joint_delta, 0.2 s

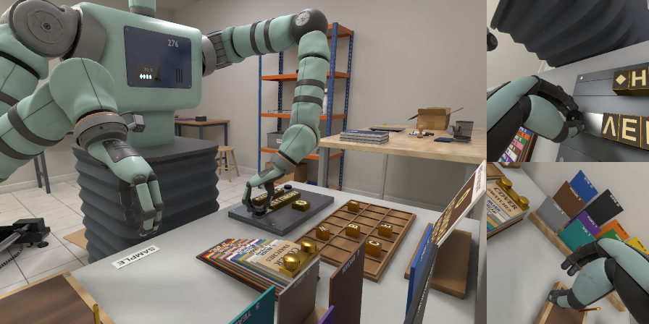R joints 5 34 -11 135 56 -111 68, 381 -250 143, 0 0 -100, 100 0 0, 33, tips 12 16 104, 18 62 105, 4 62 105. L joints 100 27 -143 98 6 33 26, 321 96 36, 0 -1 -100, 68 74 0, 15, tips 15 -25 104, 20 -52 105, 5 -54 104. Torso joints 318. Base. Camera 714 -420 303, -64 74 -22, 76 65 0

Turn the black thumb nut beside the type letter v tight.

R499501502501502501499501t500500500i500500500m500499500 L501448528433253644500485t498478491i498508497m499509496 B500500500
